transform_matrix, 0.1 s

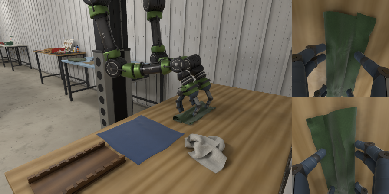R 546 -47 894, -1 0 -100, -100 0 1, 58, tips 0 -38 145, 12 37 147, -12 37 147. L 545 83 894, -1 1 -100, 100 0 -1, 57, tips 0 38 146, 12 -37 146, -12 -37 146. Base. Camera 980 -808 1279, -65 68 -34, 73 69 -1
right matrix: 0.000 -1.000 -0.011 0.546 -1.000 0.000 0.003 -0.047 -0.003 0.011 -1.000 0.894; gripper: 0.058; thumb: 0.000 -0.038 0.145; index: 0.012 0.037 0.147; middle: -0.012 0.037 0.147
left matrix: 0.002 1.000 -0.012 0.545 1.000 -0.002 0.006 0.083 0.006 -0.012 -1.000 0.894; gripper: 0.057; thumb: 0.000 0.038 0.146; index: 0.012 -0.037 0.146; middle: -0.012 -0.037 0.146
base: 0.000 0.000 0.000

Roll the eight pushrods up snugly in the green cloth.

right matrix: 0.000 -1.000 -0.011 0.545 -1.000 0.000 0.003 -0.046 -0.003 0.011 -1.000 0.894; thumb: 0.000 -0.038 0.146
left gripper: 0.058; index: 0.012 -0.036 0.147; middle: -0.012 -0.037 0.147
